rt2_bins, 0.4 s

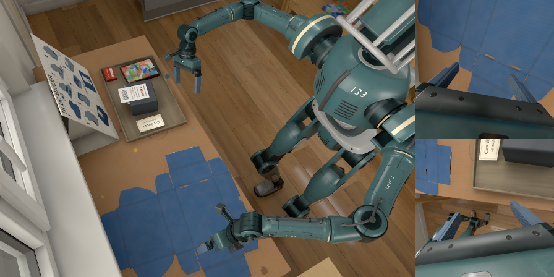R 448 -414 120, 18 37 -91, 27 -91 -31, 110. L 649 186 81, 35 -18 -92, -94 1 -35, 110. Base. Camera 865 383 1156, -30 -44 -85, -88 48 6

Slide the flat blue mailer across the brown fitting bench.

0 175 213 90 115 102 201 0 128 128 128 128 128 128 0 128 128 128
